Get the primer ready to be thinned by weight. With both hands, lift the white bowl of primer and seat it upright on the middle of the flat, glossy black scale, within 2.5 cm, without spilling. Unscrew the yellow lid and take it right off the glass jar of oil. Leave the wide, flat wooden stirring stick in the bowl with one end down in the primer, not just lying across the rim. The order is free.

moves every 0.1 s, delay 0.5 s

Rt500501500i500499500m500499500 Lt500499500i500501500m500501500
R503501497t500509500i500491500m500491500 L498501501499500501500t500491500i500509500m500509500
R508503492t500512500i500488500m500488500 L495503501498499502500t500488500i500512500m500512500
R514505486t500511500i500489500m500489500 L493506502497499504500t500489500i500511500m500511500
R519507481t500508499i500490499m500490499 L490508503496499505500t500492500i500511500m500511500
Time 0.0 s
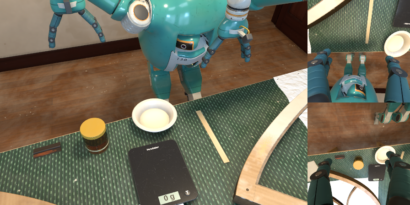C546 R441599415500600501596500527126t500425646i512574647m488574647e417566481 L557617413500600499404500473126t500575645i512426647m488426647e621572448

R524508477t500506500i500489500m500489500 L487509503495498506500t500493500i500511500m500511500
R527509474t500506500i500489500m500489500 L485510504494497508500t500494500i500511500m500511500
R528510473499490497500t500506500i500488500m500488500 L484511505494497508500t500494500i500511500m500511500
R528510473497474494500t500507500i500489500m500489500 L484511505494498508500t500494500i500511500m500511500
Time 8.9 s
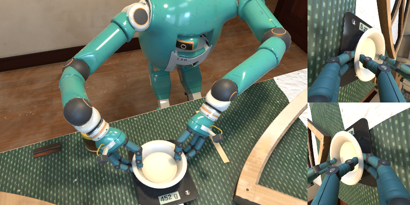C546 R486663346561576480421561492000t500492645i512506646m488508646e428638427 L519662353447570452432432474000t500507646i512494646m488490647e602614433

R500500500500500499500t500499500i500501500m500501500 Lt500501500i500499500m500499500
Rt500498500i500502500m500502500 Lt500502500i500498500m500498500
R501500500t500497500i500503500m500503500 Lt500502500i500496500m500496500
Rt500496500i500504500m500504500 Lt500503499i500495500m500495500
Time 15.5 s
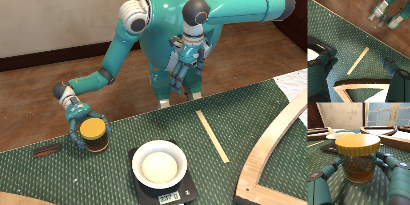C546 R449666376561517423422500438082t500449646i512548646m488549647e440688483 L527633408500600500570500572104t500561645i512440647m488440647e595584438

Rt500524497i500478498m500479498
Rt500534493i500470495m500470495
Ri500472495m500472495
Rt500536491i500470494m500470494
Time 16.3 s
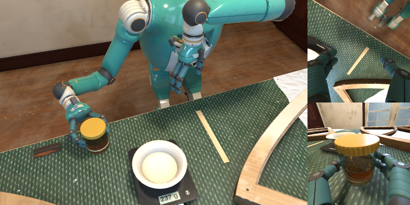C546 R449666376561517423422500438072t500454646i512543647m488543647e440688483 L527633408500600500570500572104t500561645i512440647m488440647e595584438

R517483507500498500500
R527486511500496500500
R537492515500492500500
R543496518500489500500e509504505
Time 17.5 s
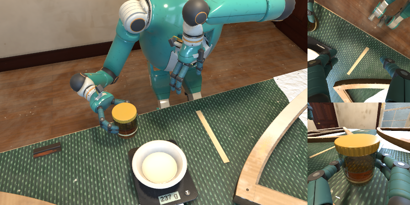C546 R476660388576518437436500423071t500455645i512543647m488543647e444690486 L527633408500600500570500572104t500561645i512440647m488440647e595584438

R544501514500488500500
R540500514500489500500
R534500512500490500500
R527500509500492499500
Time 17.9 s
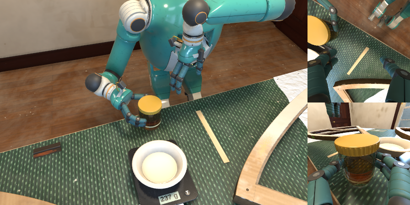C546 R494660396585519451450500414071t500455645i512543647m488543647e447691486 L527633408500600500570500572104t500561645i512440647m488440647e595584438

R521500507500494499500
R515500505500496500500e509502496
R508500503e506502498
R502500501500499500500
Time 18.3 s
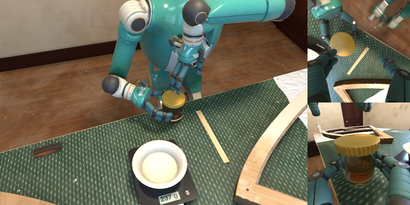C546 R516661404593518469469500405071t500455645i512543647m488543647e453693482 L527633408500600500570500572104t500561645i512440647m488440647e595584438

hold
hold
R500499500 L502510498t500496500i500503500m500503500
L503521496t500494500i500502500m500502500
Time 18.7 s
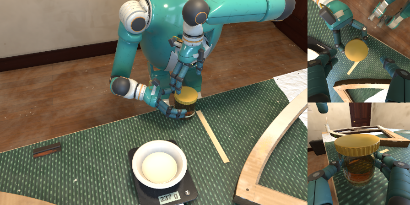C546 R525661408596517478478500403071t500455645i512543647m488543647e456694479 L527633408500600500570500572104t500561645i512440647m488440647e595584438

L503526496t500486501i500508501m500508501
L502525497t500499501i500501500m500501500
L501520499t500492501i500507501m500508501
L500513500t500506499i500499499m500499499e501504499
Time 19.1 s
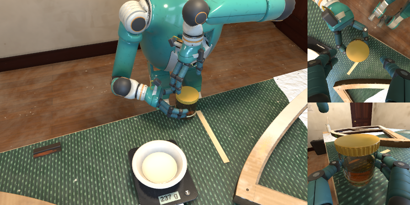C546 R526661408596517479479500402071t500455645i512543647m488543647e457694479 L527633408500600500570500572104t500561645i512440647m488440647e595584438

L500507500t500498500i500504500m500504500
Lt500506499i500497499m500497499
hold
Lt500497500i500503500m500503500
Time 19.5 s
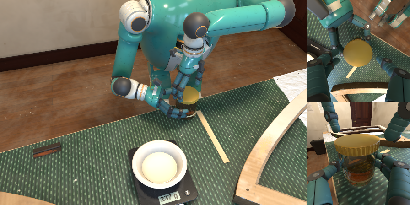C546 R526661408596518479479500402071t500455645i512543647m488543647e457694479 L529644406500600500570500572090t500552646i512445647m488445647e596589436

Lt500494500
Lt500494500m500505500
Li500504500m500504500
Li500504500m500504500
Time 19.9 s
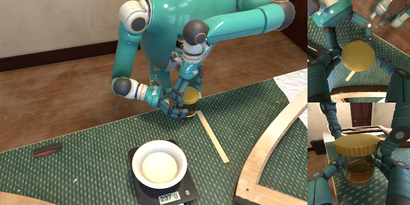C546 R526661408596517479479500402071t500455645i512543647m488543647e457694479 L529647406500600500570500572089t500553646i512447647m488447647e597591436

Li500504500m500505500
Lt500498500i500504500m500505500
Lt500497500i500504500m500505500
Lt500496500i500504500m500499500
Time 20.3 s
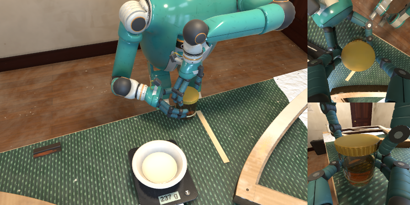C546 R526661408596517479479500402071t500455645i512543647m488543647e457694479 L529647406500600500570500572084t500550646i512449647m488449647e597591436

Li500504500m500499500
Lt500501500i500500499m500501500
Lt500489499i500510499m500511499
Lt500475497i500520498m500521498
Lt500465492i500528496m500528495
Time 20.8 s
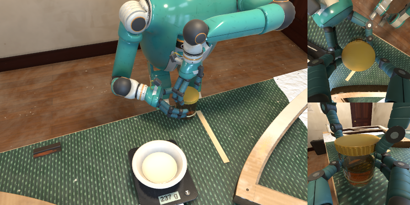C546 R526661408596518479479500402071t500455645i512543647m488543647e457694479 L529647406500600500570500572077t500548646i512454647m488454647e597591436

hold
Lt500464491i500530495m500530495
hold
hold
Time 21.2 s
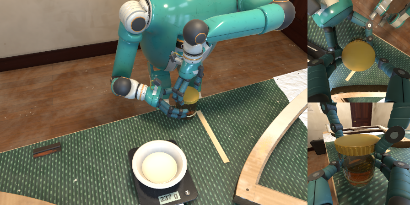C546 R526661408596518479479500402071t500455645i512543647m488543647e457694479 L529647406500600500570500572075t500546646i512455646m488455647e597591436

L500499500500493500500
L500499500500485500500
L501499500500479500500
L501499500500473499500
L500499500500467499500
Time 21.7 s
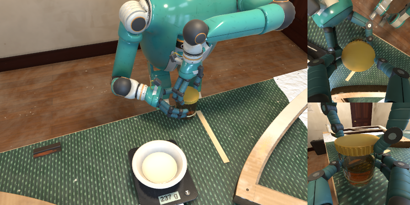C546 R526661408596517479479500402071t500455645i512543647m488543647e457694479 L529647406500600500570500572071t500544645i512456646m488456646e597591436

L500499500500462500500
L501499500501458500500e498491502
L501499500501455499500
L500499500500454499500
